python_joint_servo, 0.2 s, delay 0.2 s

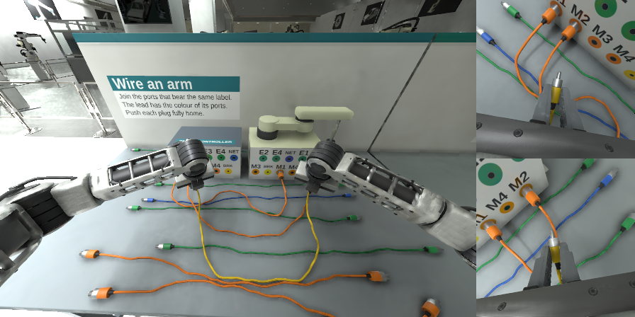R joints 56 40 -61 104 39 -97 79, 518 -228 102, 41 -22 -89, -48 -88 0, 14. L joints 64 34 -72 103 41 -98 90, 512 173 103, 41 24 -88, 49 -87 0, 13. Torso joints 461. Base. Head 3 36. Camera 127 4 499, 81 4 -59, 5 -100 0
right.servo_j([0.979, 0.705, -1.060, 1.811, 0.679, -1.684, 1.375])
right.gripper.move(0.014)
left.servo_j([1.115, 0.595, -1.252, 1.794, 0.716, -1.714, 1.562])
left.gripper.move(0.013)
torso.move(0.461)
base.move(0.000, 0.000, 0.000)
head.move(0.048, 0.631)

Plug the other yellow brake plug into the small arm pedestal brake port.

right.servo_j([1.034, 0.530, -1.150, 1.697, 0.675, -1.560, 1.181])
right.gripper.move(0.000)
left.servo_j([1.140, 0.440, -1.303, 1.649, 0.700, -1.555, 1.334])
left.gripper.move(0.000)
torso.move(0.460)
